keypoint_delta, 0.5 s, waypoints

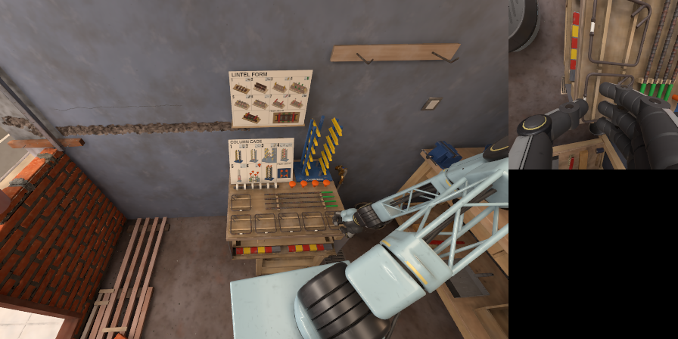R 462 979 501, -3 95 33, -12 -33 94, 13, tips 0 -20 176, 30 17 178, 0 17 178, -30 17 178. Base. Camera 1079, 0 74 68, 100 0 0

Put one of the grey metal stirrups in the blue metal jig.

R520520492501501501505497509t500500500i500500500m500500500r500500500 B500500500
